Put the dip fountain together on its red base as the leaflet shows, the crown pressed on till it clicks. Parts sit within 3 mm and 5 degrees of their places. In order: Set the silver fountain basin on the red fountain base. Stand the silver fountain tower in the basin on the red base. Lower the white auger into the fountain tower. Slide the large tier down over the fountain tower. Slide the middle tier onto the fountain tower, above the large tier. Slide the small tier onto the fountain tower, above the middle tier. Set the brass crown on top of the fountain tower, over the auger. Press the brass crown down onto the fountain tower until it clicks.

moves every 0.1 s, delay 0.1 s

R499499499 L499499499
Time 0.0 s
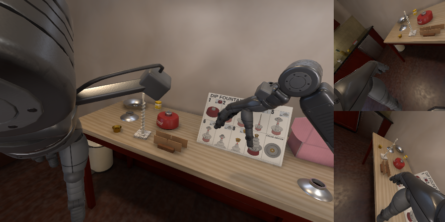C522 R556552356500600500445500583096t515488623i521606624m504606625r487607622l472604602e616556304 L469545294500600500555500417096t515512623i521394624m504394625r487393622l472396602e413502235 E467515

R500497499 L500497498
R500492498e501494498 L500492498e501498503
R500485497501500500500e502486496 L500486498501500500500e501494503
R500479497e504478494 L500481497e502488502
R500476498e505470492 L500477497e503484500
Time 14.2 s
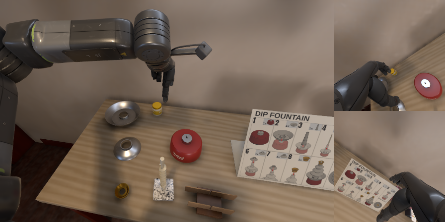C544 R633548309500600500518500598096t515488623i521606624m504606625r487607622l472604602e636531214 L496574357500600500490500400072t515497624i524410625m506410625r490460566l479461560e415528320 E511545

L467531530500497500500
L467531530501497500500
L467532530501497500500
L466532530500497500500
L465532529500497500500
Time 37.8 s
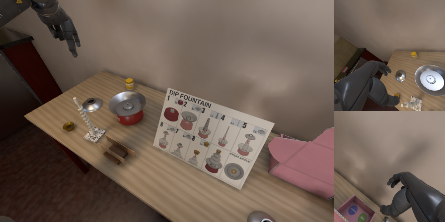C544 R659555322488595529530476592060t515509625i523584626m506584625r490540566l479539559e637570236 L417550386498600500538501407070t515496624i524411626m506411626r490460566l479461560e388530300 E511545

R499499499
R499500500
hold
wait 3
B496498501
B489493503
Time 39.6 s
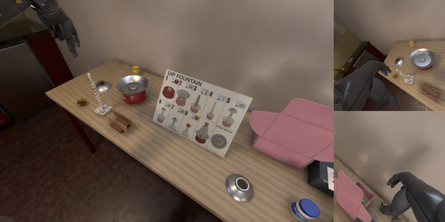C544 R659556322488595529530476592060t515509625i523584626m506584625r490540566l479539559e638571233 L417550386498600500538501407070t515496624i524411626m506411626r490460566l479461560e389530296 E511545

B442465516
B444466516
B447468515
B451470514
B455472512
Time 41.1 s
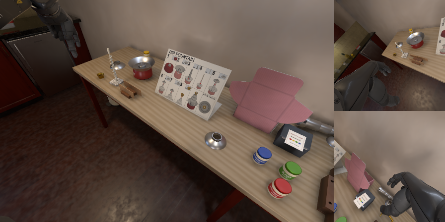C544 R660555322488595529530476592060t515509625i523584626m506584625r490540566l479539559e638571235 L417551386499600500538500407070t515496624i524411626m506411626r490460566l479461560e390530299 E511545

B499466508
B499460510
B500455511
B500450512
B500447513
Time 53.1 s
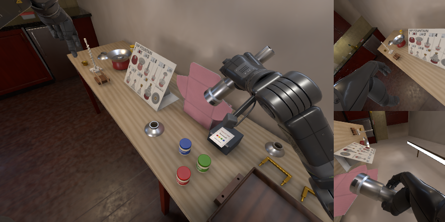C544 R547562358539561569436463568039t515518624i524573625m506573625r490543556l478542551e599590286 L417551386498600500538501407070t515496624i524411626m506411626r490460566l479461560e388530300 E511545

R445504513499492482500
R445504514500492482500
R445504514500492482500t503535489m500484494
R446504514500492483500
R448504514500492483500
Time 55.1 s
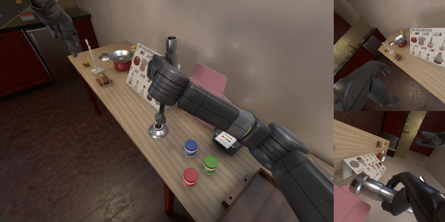C544 R502565371549538579414503552039t515518624i524573625m507573625r490543556l478542551e568576305 L417550386498600500538501407070t515496624i524411626m506411626r490460566l479461560e389530299 E511545

B505548493
B505551492
B506554491
B506554491
B506553491
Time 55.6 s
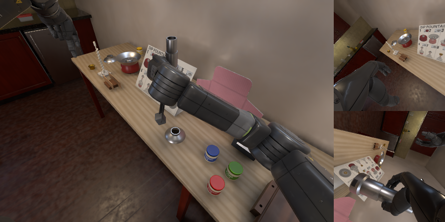C544 R502565371549538579414503552039t515518624i524573625m507573625r490543556l478542551e568576305 L417551386499600500538501407070t515496624i524411626m506411626r490460566l479461560e389530300 E511545

B505551491
B505547492
B504542493
B503535495
B503528496
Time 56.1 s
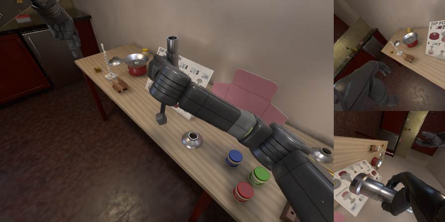C544 R503565370549538579414503552039t515518624i524573625m507573625r490543556l478542551e570576304 L418551385499600500538501407070t515496624i524411626m506411626r490460566l479461560e390530299 E511545

B502520497
B501511498
B501504499
B503503499
B507507498
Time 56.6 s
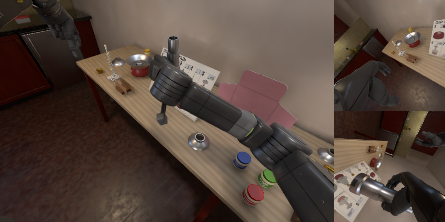C544 R503565371549538579414503552039t515518624i524573625m507573625r490543556l478542551e569577305 L418550386498600500538501407070t515496624i524411626m506411626r490460566l479461560e389530300 E511545

B511513496
B515518495
Rt504535489i497483496 B518523494
B522527493
B526531492
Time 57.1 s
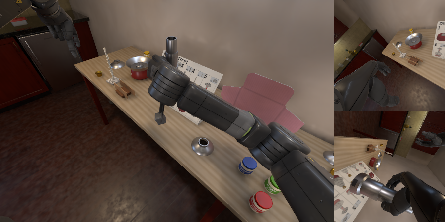C544 R502565371549538579414503552040t516518624i523573625m506573625r490543556l478542551e568576305 L417551386499600500538501407070t515496624i524411626m506411626r490460566l479461560e389530300 E511545

B529534491
B532537490
Rt503536488i498481495m500483494 B535540489
B537543489
B540546488
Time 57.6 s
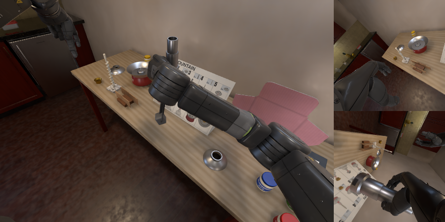C544 R502565371549538579414503552040t516518624i523573625m507573625r490543556l478542551e568576305 L417551386498600500538501407070t515496624i524411626m506411626r490460566l479461560e388530300 E511545

R500499499 B542548487
B543551486
B544553486
B546554485
B547554485
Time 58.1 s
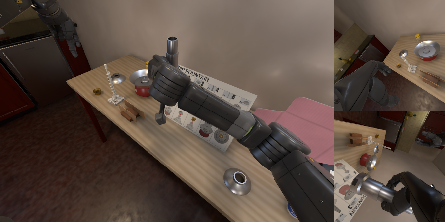C544 R502565371549538579414503552040t516518624i523573625m507573625r490543556l478542551e568576305 L417550386498600500538501407070t515496624i524411626m506411626r490460566l479461560e389530300 E511545

B547554486
Rt502535489i498482495 B548555485
B547554485
B545553486
B544552487
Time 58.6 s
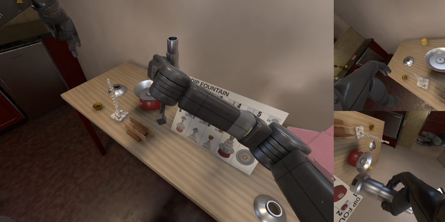C544 R503566371549538579414503552040t516518624i523573625m507573625r490543556l478542551e569576304 L418551386498600500538501407070t515496624i524411626m506411626r490460566l479461560e389530299 E511545

Rt502536489 B543550487
B542548487
B540547487
B538544488
B536542489
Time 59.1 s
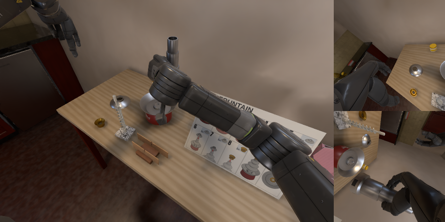C544 R503565370549538579414503552040t515518624i523573625m507573625r490543556l478542551e569576304 L418551385498600500538501407070t515496624i524411626m506411626r490460566l479461560e389530299 E511545

B533538490
B529535490
B526530492
B523527493
B519522494
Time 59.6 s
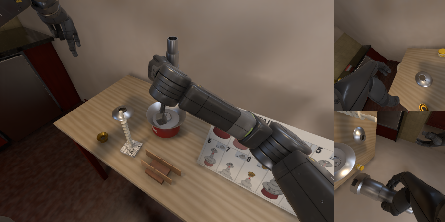C544 R503565370549538579414503552040t515518624i523573625m507573625r490543556l478542551e569576304 L418551385499600500538501407070t515496624i524411626m506411626r490460566l479461560e390530299 E511545

B515518495
B511513497
B507509498
hold
hold
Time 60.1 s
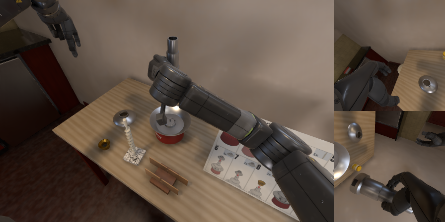C544 R503565370549538579414503552040t515518624i523573625m507573625r490543556l478542551e569576303 L418551385499600500538501407070t515496624i524411626m506411626r490460566l479461560e389530299 E511545

hold
hold
hold
hold
hold
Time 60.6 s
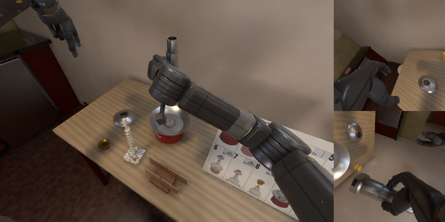C544 R502565371549538579414503552040t515518624i523573625m507573625r490543556l478542551e568576304 L417551386498600500538501407070t515496624i524411626m506411626r490460566l479461560e389530300 E511545

hold
hold
hold
hold
R500511502
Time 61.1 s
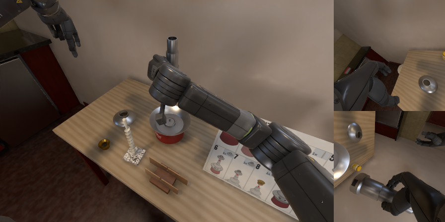C544 R502565371549538579414503552040t515518624i523573625m507573625r490543556l478542551e568576304 L418551386498600500538501407070t515496624i524411626m506411626r490460566l479461560e389530300 E511545

R499524505
R500537507499500501500
R500544508
R500549506
R500549503500500501500
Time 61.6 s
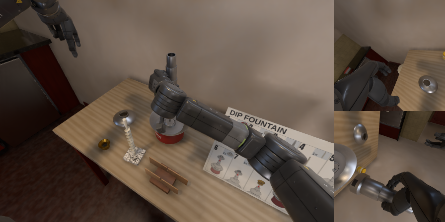C544 R502585375549539578414503552040t515518624i523573625m507573625r490543556l478542551e569586300 L418551386498600500538501407070t515496624i524411626m506411626r490460566l479461560e389530299 E511545

R500546501
R500542499499500501500
R501536499e500513492
R501528499e500509494
R501515499
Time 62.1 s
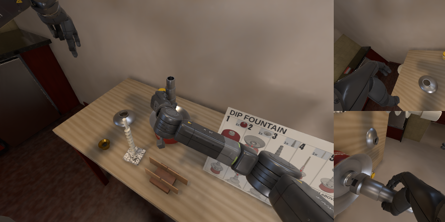C544 R501606375548540578415502552040t515518624i523573625m507573625r490543556l478542551e570595295 L417551386498600500538501407070t515496624i524411626m506411626r490460566l479461560e389530300 E511545

R501505498
hold
Ri499483496m498483494
hold
hold
R501498499
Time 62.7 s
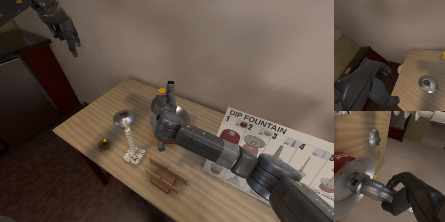C544 R502608375548540578414502552040t515518624i524573625m506573625r490543556l478542551e570596294 L418551386498600500538501407070t515496624i524411626m506411626r490460566l479461560e389530300 E511545

R501497499
hold
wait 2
R501502499t502535489m500483494
R501506499
R501508499
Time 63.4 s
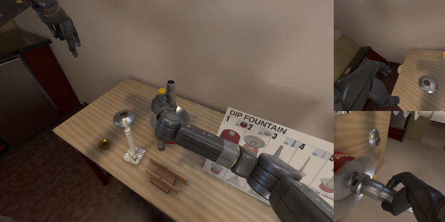C544 R502608375548541578414502552040t515518624i524573625m506573625r490543556l478542551e570596294 L418551386498600500538501407070t515496624i524411626m506411626r490460566l479461560e389530300 E511545

R501509499
R501509499
R501509498
R501505499
hold
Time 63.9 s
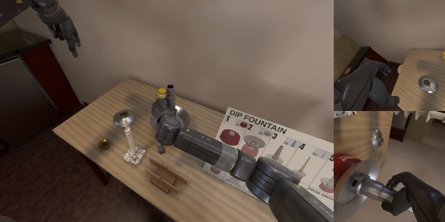C544 R502613375548541578414502552040t515518624i524573625m506573625r490543556l478542551e570598292 L418551386498600500538501407070t515496624i524411626m506411626r490460566l479461560e389530300 E511545

R501498498
hold
hold
R501498499t501518496i499492498m500491497
Rt499500500i500499500m500499500
Rt500499500i500501500m500501500
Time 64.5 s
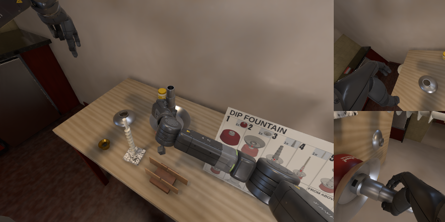C544 R502614375548540578414502552041t515517624i524573625m506573625r490543556l478542551e570598292 L418551386498600500538501407070t515496624i524411626m506411626r490460566l479461560e389530300 E511545

Rt500499500i500502500m500502500
Rt500499500i500502500m500502500
Rt500498500i500503500m500503500
Rt500493500i500507500m500508500r500498504l501498502
Rt500493500i500509500m500511500r500499503l501497503
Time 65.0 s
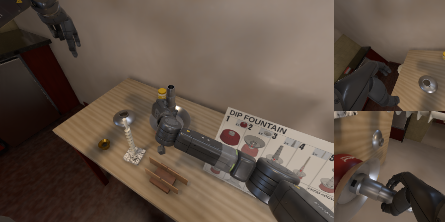C544 R502613375548540578414502552049t515513625i524578626m506578625r490543556l478541551e570598292 L418551386498600500538501407070t515496624i524411626m506411626r490460566l479461560e389530300 E511545

Rm500507500r500498507l500498505
Rt500498500m500502500r500500504l500499504
R500498497r500500504 L503500497t500498500i500502500m501503500
R495493489t500501500r500500502l501500502 L510505488t500492500i500508500m501508500
R488488479r500500502 L519510476500499500500t500488500i500511500m500512500
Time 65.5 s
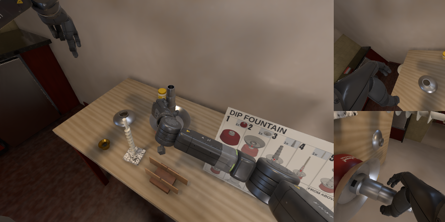C544 R501613374548541578414502552061t515509625i524585625m506585626r490542563l479539557e569599292 L419552384498600500538501407065t515494625i524413626m506414626r490460566l479461560e388531299 E511545

R484485473l500500502 L528515466t500489500i500511500m500512500
R483484471r500500502l500500502 L535518460500498500500t500490500i500512500m500511499
R487481472r500499501e491498503 L538520458500498499500t500491500i500505500m500506499
R497478476r500499501 L539520460500498499500t500498500i500506500m500504500
R514471483r500499501 L539520461t500497500m500502500
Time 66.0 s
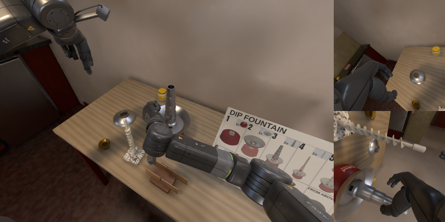C544 R494604361548540578414502552060t515509625i524585625m506585626r490541565l479539559e566599293 L436561366499600501541502409036t515479625i524427626m506428625r490460566l479461560e386534297 E511545

R530465488 L540521460499498500500
R542464493 L540523461t501488497i499506498m500506498r500500498l500499498
R547466495 L539526463499498499500t500498500i500501500m500501500r500500501l501500500e514498514
R549469495500501501500 L536531466499498499500i500499500m500499500r500500501
R549471494500503504500 L530535471m500497501r500500501l500500501
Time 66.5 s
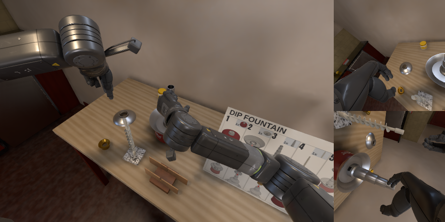C544 R515587357548541578414502552060t515509625i524585625m506585626r490540566l479539559e582594293 L456575347500600501544501410028t515475624i524431625m506431625r490460566l479461559e392533304 E511545

R548473494500506509500 L519536481500499500500
R548474493499509514500e530495487 L509534490
R548476491499510516500e529496485 L503521496
R549477488499510516500 L501507498
R548480486499510516500
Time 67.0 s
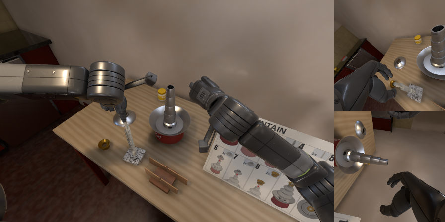C544 R537576354547552571423486562060t515509625i524585625m506585626r490540566l479539559e596592287 L461589342500600501545501411032t515477625i524430625m506430625r490460566l478461560e395538308 E511545

R550481484499511517500
R549483483499511517500
R549485481499510516500
R548487479499510516500
R548488476499510517500
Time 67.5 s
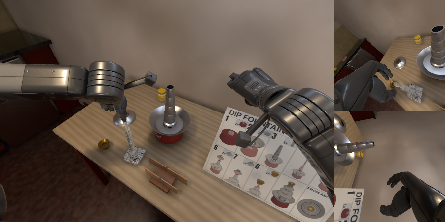C544 R565567345540569561445465576060t515509625i524585625m506585626r490540566l479539559e612592273 L461589342500600500545501411032t515477625i524430625m506430625r490460566l478461560e395538308 E511545

R546490473498510517500
R545492471498511516500
R545495469499511516500
R544497468499510516500
R542499466499510516500
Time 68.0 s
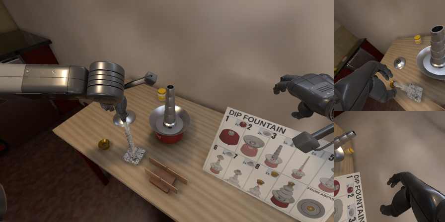C544 R588565331527581552471455585060t515509625i524585625m506585626r490540566l479539559e624592252 L461589343500600500545501411032t515477625i524430625m506430625r490460566l478461560e394538309 E511545

R541501464499511517500e503512456
R539504463499511517500e493520461
R537506462498510517500e486525467
R536509461498510516500e481525472
R534512460498510516500e478526477
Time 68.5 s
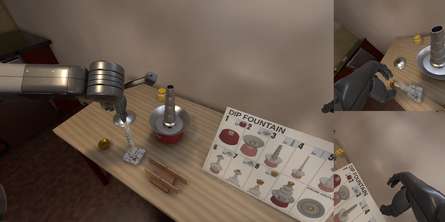C544 R608568312510588546501453588060t515509625i524585625m506585626r490540566l479539559e620603232 L461589343500600501545501411032t515477625i524430625m506430625r490460566l478461560e394538309 E511545

R532515459498511516500
R530516459498511516500
R528519459498510517500e477518475
R527522459498510517500e478515469
R525525459498510517500e477511463
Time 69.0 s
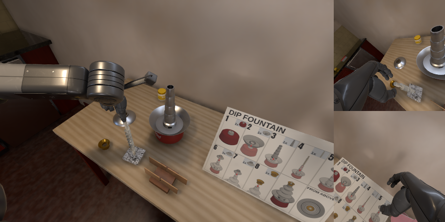C544 R623577291491590544531461587060t515509625i524585625m506585626r490540566l479539559e608613219 L461589343500600501545501411032t515477625i524430625m506430625r490460566l478461560e394538309 E511545

R523526459498510517500e476509464
R522528459498510517500e474510471
R519531461498510516500e473508471
R517533463498510516500e472505469
R516535464498510516500e473504475
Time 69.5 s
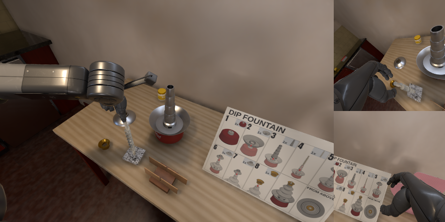C544 R634592270472585544555477580060t515509625i524585625m506585626r490540566l479539559e595617202 L461588343500600501545501411032t515477625i524430625m506430625r490460566l478461560e394538309 E511545

R514537465499510516500
R512539467499510516500
R511542470498509516500
R509546473498509515500
R507548477499506509500
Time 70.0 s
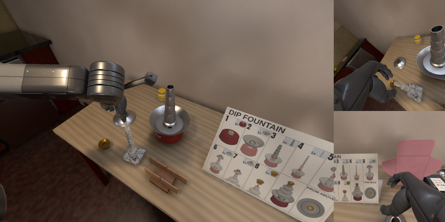C544 R640614253457576548572497569060t515509625i524585625m506585626r490540566l479539559e582620195 L461588343500600501545501411032t515477625i524430625m506430625r490460566l478461560e395538309 E511545

R505550480499502503500
R504552485
R502552489e484507506
R501546495
R500537499
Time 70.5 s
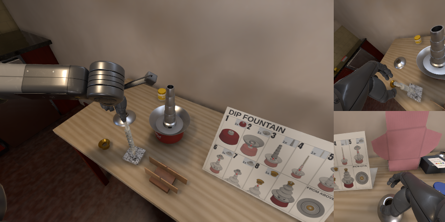C544 R642640245455575549574500568060t515509625i524585625m506585626r490540566l479539559e573623197 L461588343500600501545501411032t515477625i524430625m506430625r490460566l478461560e395538309 E511545

R500520501
R500507501
hold
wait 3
L500500502
R499499502 L501501503
